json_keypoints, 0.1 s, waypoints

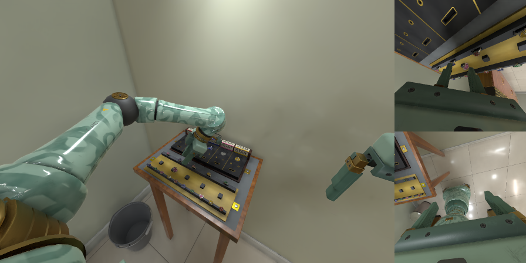R 418 -145 214, 0 0 -100, 0 -100 0, 110. L 482 304 38, -32 43 -85, -79 -61 -1, 37. Base. Head 32 34. Camera 173 48 435, 70 45 -55, 54 -84 0
{"right": {"points": [417.9, -145.1, 334.3, 417.7, -80.1, 214.3, 417.7, -210.1, 214.4]}, "left": {"points": [520.4, 252.7, 139.0, 459.4, 286.6, 37.3, 504.7, 321.3, 37.7]}, "base": [0.0, 0.0, 0.000], "head": [0.565, 0.585]}

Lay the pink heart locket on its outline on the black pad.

{"right": {"points": [417.8, -145.2, 334.5, 417.7, -80.3, 214.4, 417.8, -210.3, 214.5]}, "left": {"points": [499.9, 245.6, 136.0, 442.7, 292.9, 37.5, 492.8, 320.1, 38.0]}, "base": [0.3, -0.1, 0.000], "head": [0.549, 0.587]}
